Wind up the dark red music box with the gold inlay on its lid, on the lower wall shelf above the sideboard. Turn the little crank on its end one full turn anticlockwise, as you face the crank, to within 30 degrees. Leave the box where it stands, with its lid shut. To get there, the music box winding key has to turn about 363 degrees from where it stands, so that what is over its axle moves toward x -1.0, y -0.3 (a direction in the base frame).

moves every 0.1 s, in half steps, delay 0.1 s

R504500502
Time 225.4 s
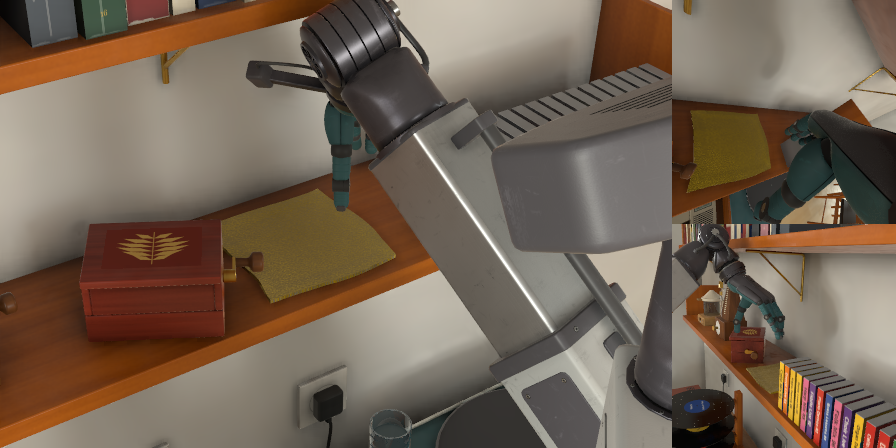C534 R510652497500600500521500598093t515490622i521603619m504605623r487605619l472601598e523618455

Rm500499500
Ri498500500m500485501r500493502l500498501
Ri496500500m500461494r500464501l501481507
Ri495500500m501442477r501441485l504457503
Rm502447465r503438464l509439482
Rm502468470r505460461l509450468
Ri499500500m501488483r503483471
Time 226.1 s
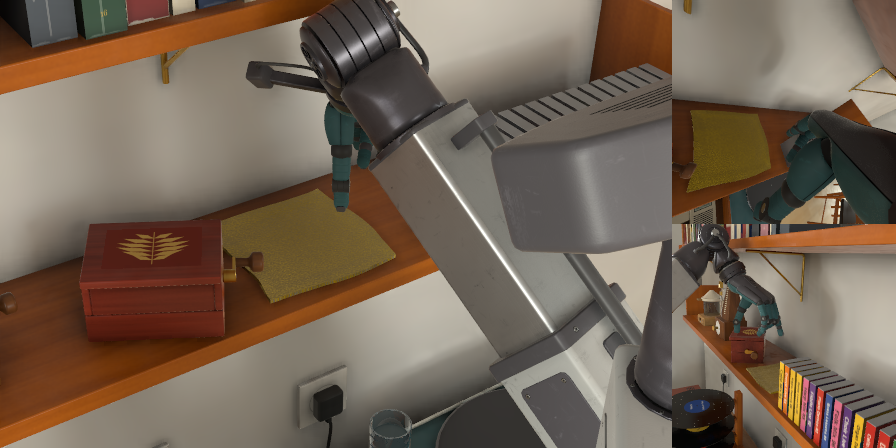C534 R510652497500600500521500598071t515490622i517603619m505549605r488549608l475560603e523618455

Rm501497493l503492483
hold
R504504502r500499498
R504518502r500500498l501500498e498518498
R504534502r500500498e498536500
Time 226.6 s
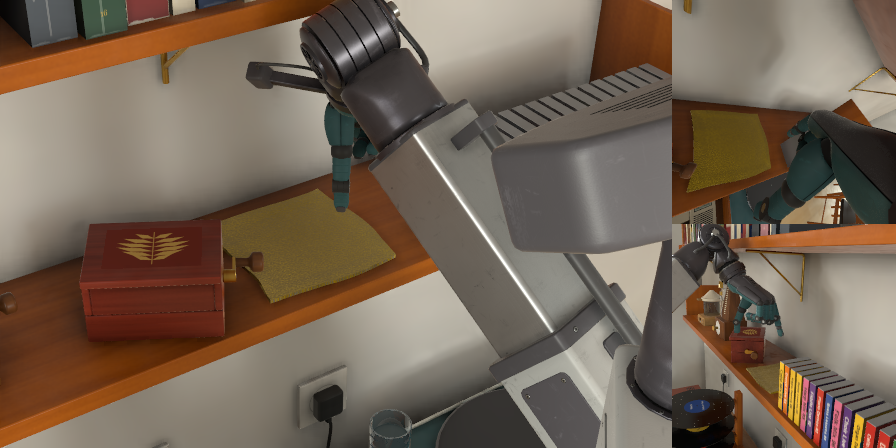C534 R510653497500600500521500598065t515490622i516603619m506537587r491532580l481533572e523618455

R502544502l501500499e498544500
R502544502e498544500
R504536502e498538500
R504522501
hold
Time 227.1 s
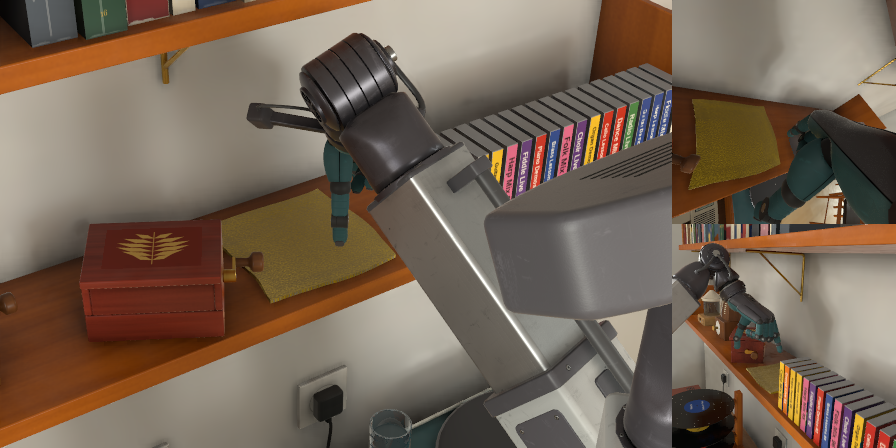C534 R510664497500600500521500598065t515490622i516603619m506536587r491532578l481533571e522629456

R504500502
hold
hold
R502506486501498510500
R502512468501496522500
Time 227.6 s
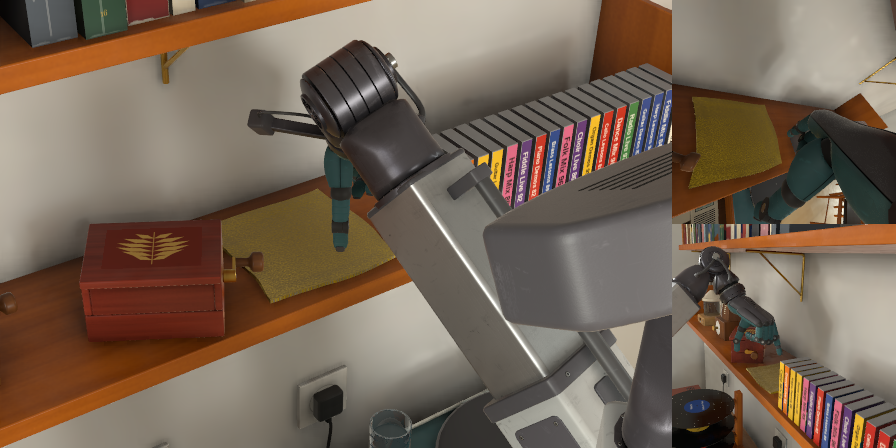C534 R510665496499600500521500598065t515490622i516603619m506536587r491532578l481533571e523630455

R504516454504494529500
R501516446504492535500
R499514443501492536500
R499512443501494536500
R497508445501494536500
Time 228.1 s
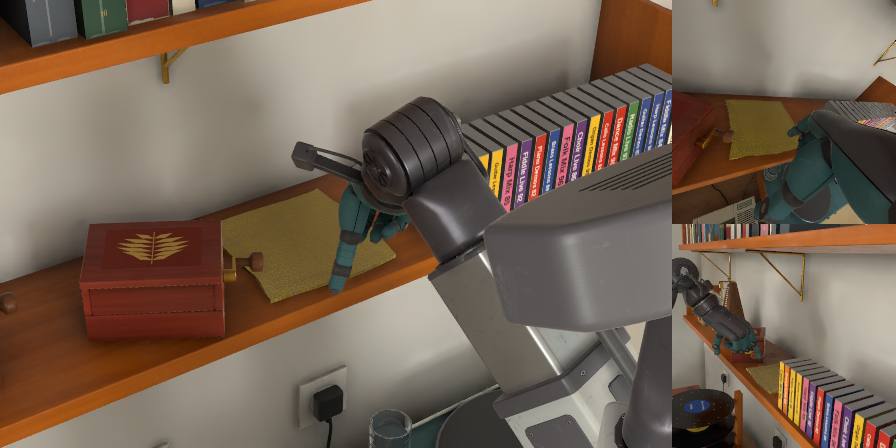C534 R508669482469595502514502599065t515490622i516603619m506536587r491532578l481533571e536637442

R492506449501492536500
R481502457499492538500
R469496472499494536500
R462492495498494530500
R464492512499496522500
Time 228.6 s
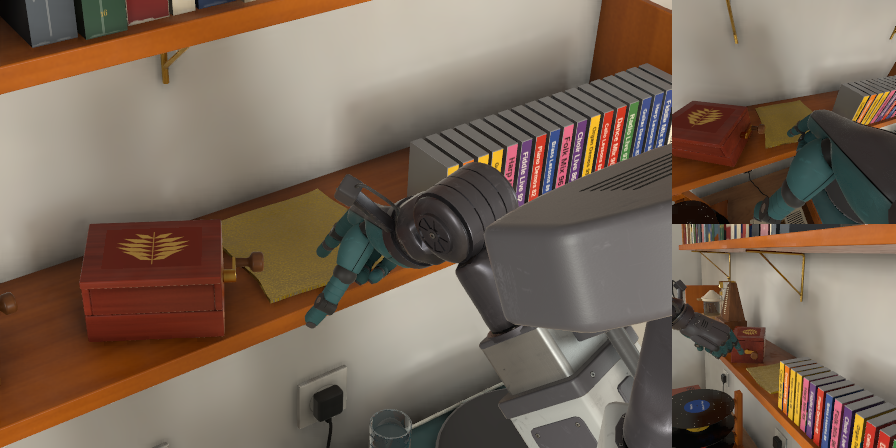C534 R501669470439579501507504600065t515490622i516603619m506536587r491532578l481533571e546647430

R480494514500498512500
hold
R504498502500500502500
hold
R501504504
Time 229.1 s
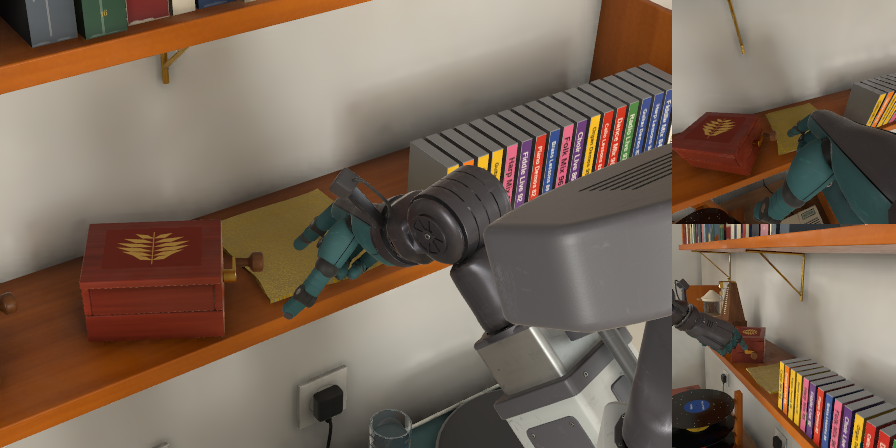C534 R497668472433574500505505600065t515490622i516603619m506536587r491532578l481533571e546648432

R490524513
R479546522
R475552523498502500500
R473546519
R476536515
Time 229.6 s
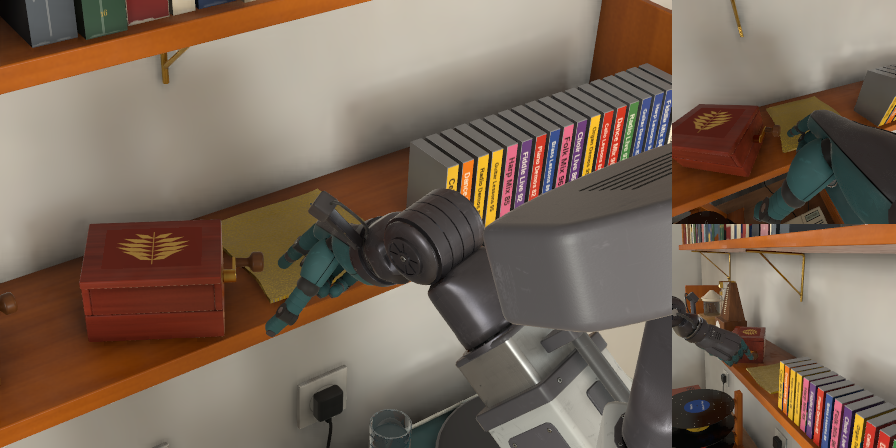C534 R491677475433574499506506600065t515490622i516603619m506536587r491532578l481533571e542655435

R483526510
R489516507
R493508505
R496492503
R496478503
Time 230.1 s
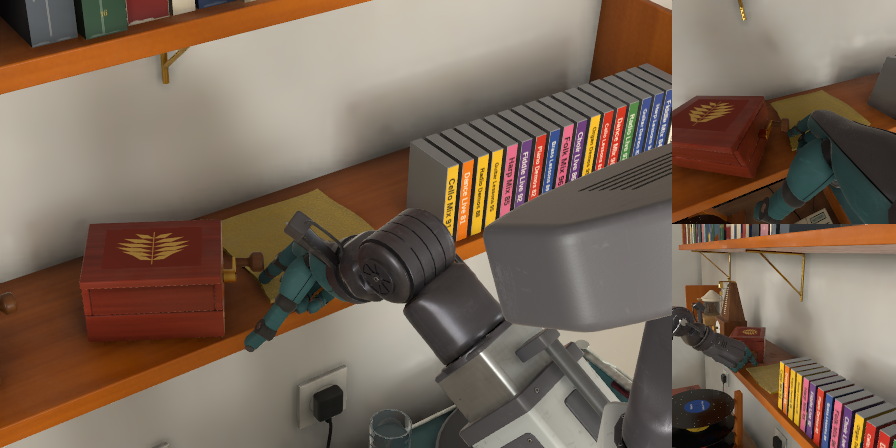C534 R487683477433574499506506600065t515490622i516603619m506536587r491532578l481533571e537660436

R500472502
R502472500
R500472500
R500472498
R501472492i502499501
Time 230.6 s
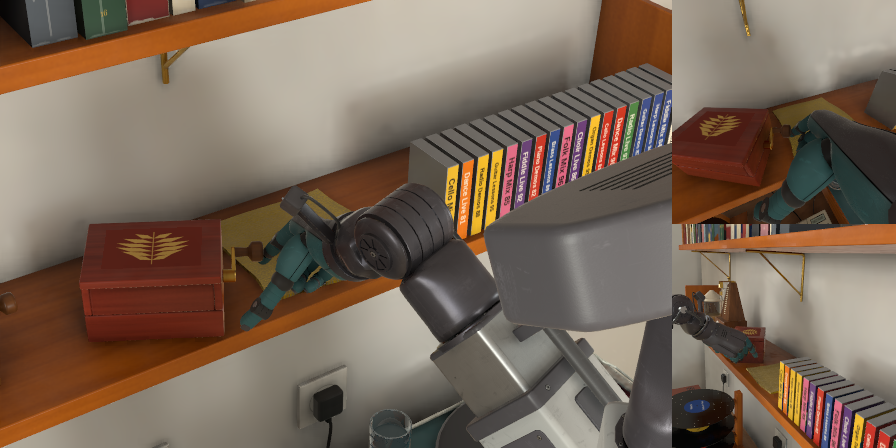C534 R486675477433574500506506600065t515490622i514604618m506536587r491532578l481533571e536654437

R500476488
R498480484i502499501
R501486480i502499501
R501494476
R501498476
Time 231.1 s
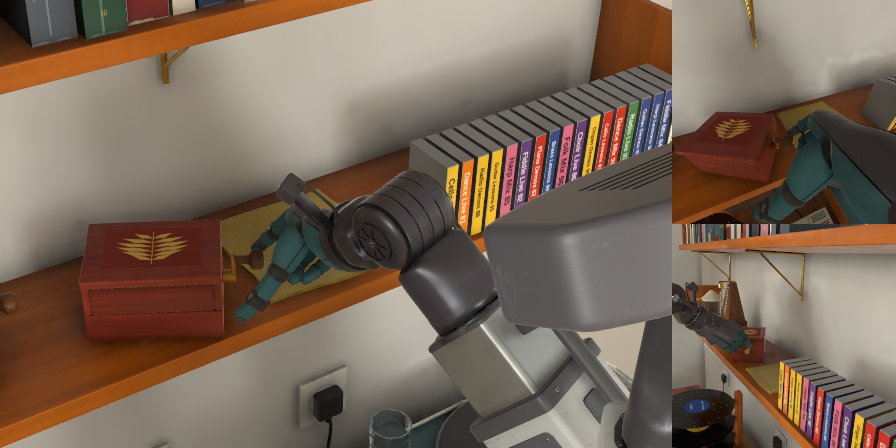C534 R485670472433574500506506600065t515490622i517604618m506536587r491532578l481533571e535649434

R502500486
Ri499498501
hold
hold
Ri499499500
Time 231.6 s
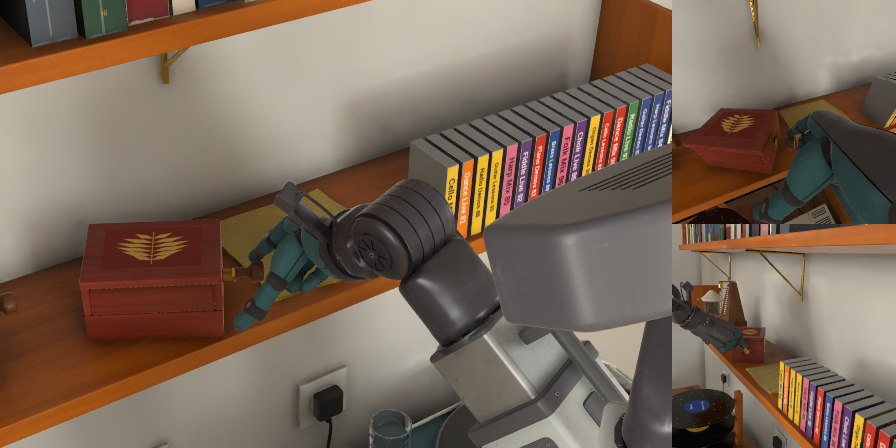C534 R485670470433574500506506600065t515490622i517603619m506536587r491532578l481533571e535650431

hold
R506498503
Ri499500500
hold
hold
R503502490
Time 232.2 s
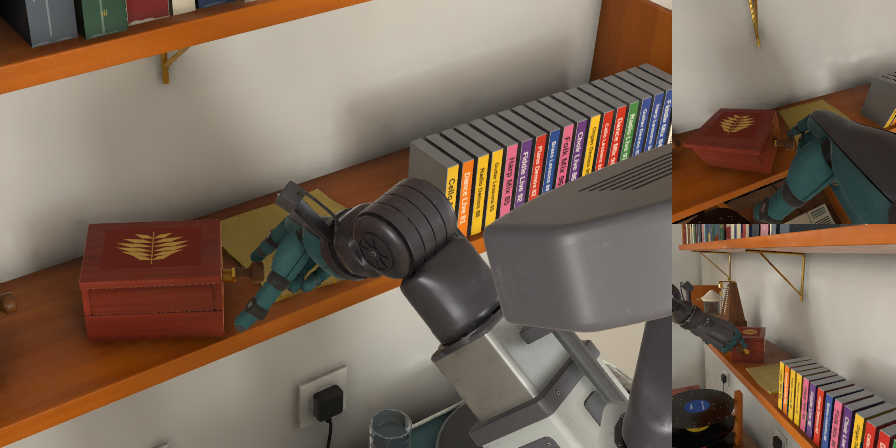C534 R485670470433574500506506600065t515490622i515603619m506536587r491532578l481533571e536650431

R505506480500502500500i500501500
R505512480502502500500
R504518484
R503524490
R502524496
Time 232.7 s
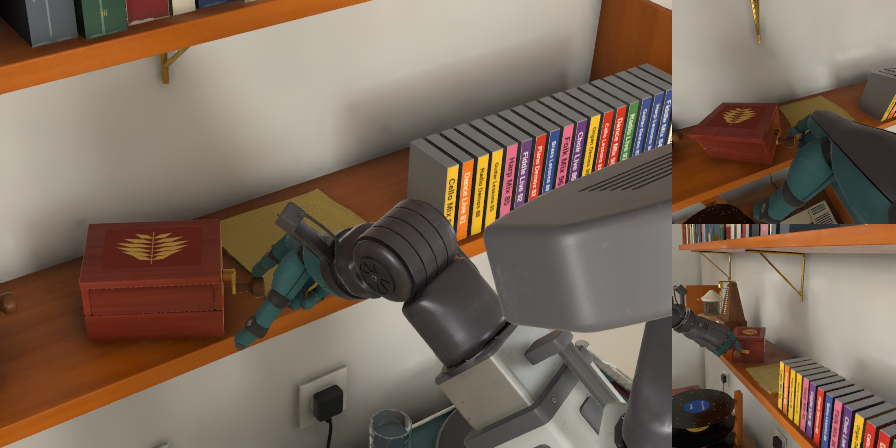C534 R486673465433574501507505600065t515490622i516604618m506536587r491532578l481533571e536653426

R502526500i500499500
R503524504
R505524511i500498501
R504522515
R504518519i499499500
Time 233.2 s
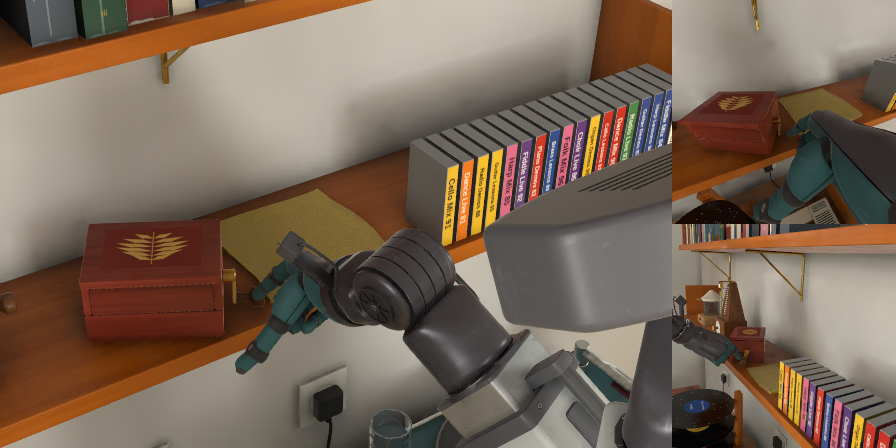C534 R486680465433574501507505600065t515490622i516603618m506536587r491532578l481533571e537659426

R503514523
R505508527
R504502529i500502499
R504496529i500503499
R505490527i500504499
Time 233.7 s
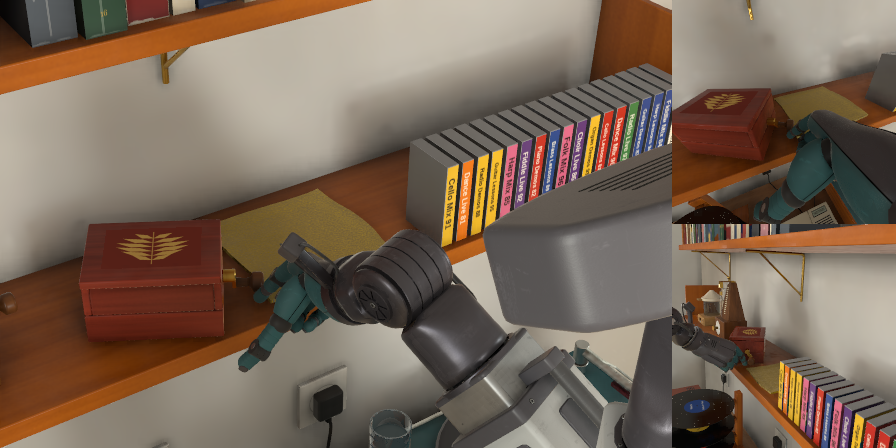C534 R486684471433574501506505600063t515490622i515600619m506536587r491532578l481533571e537661431

R505482521
R504480515i501503499
R503486510i501501499
Ri501500500
R504498502i502499500
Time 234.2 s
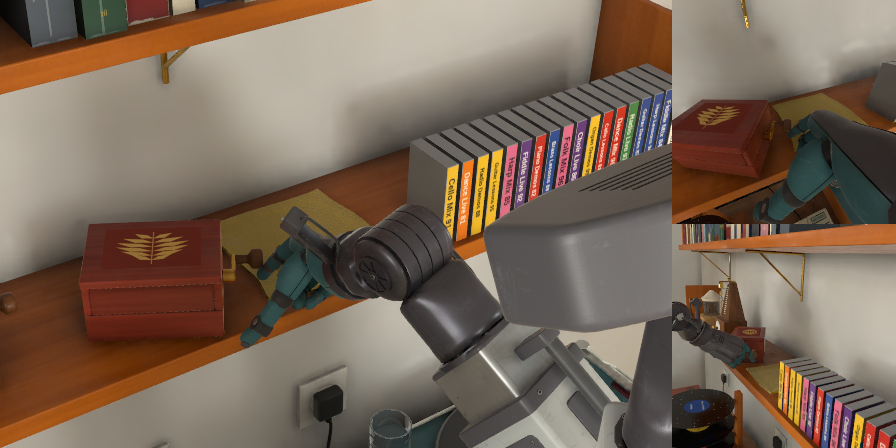C534 R486680476433574501507505600065t515490622i515602618m506536587r491532578l481533571e536658435

Ri502498501
Ri502496501
R510500501500498500500i501495502
R518498500i501495502
R531486498500498500500i500498501
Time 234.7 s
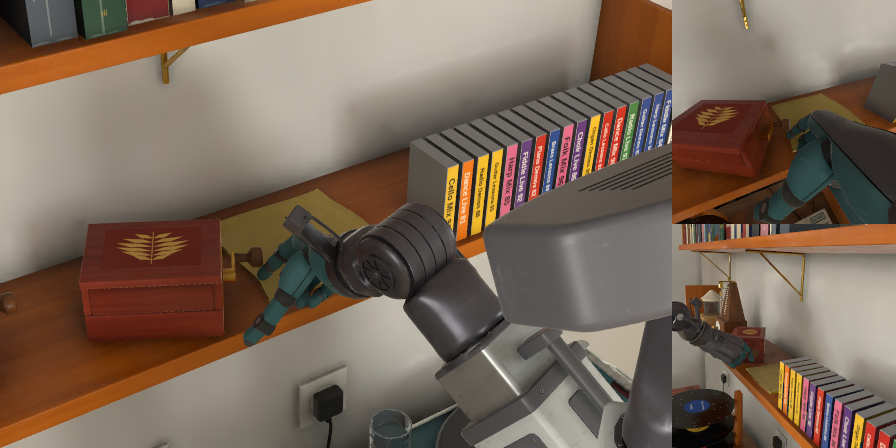C534 R487680476433574500506505600062t515490622i516598620m506536587r491532578l481533571e537658435

R539472493i499505499
R550456486i499507498
R555446479
R556448475
R551456476
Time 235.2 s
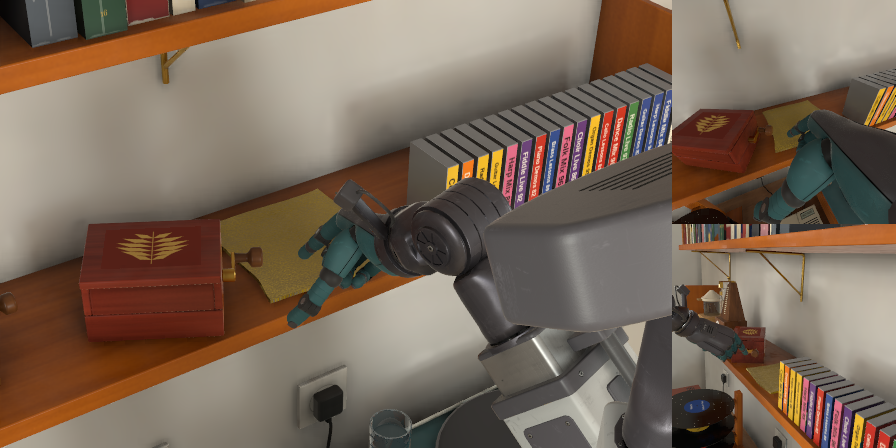C534 R499669471433574500506505600065t515490622i516603619m506536587r491532578l481533571e547651432

R532474486
hold
hold
hold
hold
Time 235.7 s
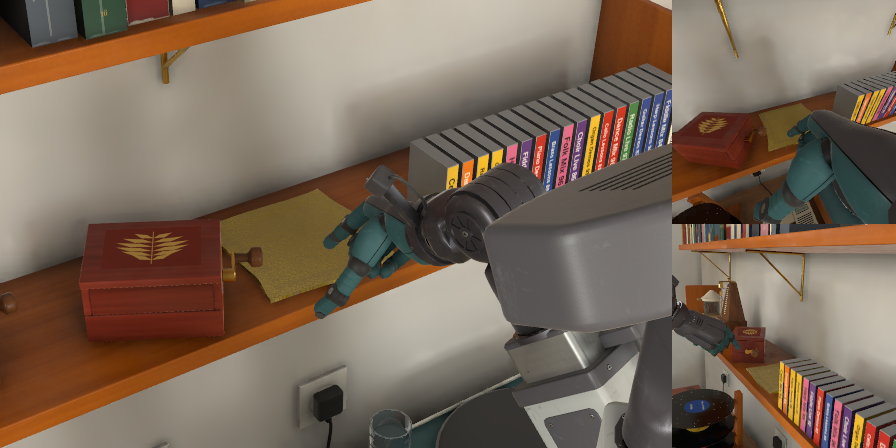C534 R504665469433574500506505600065t515490622i516603619m506536587r491532578l481533571e552647429

hold
hold
R504498502
hold
hold
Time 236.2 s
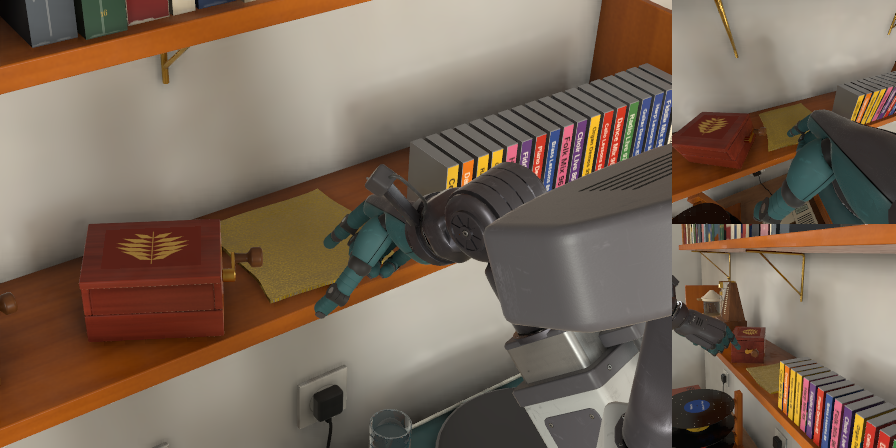C534 R504665469433574500506505600065t515490622i516603619m506536587r491532578l481533571e552647429

hold
hold
hold
hold
hold
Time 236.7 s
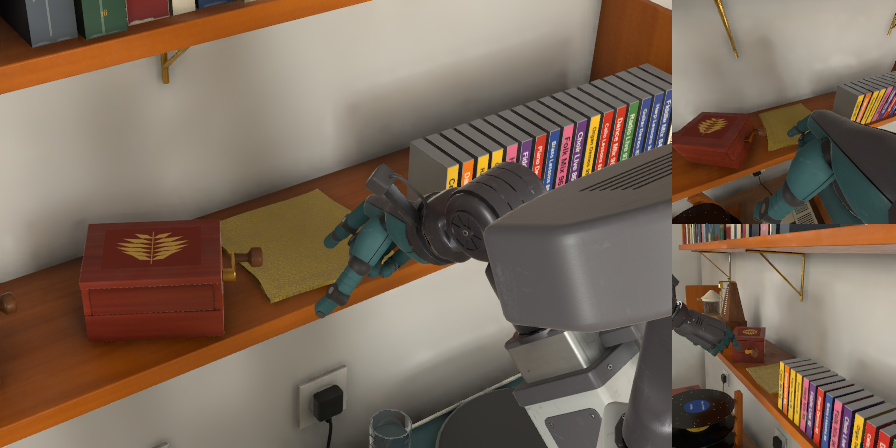C534 R504665469433574500506505600065t515490622i516603619m506536587r491532578l481533571e552646429

done
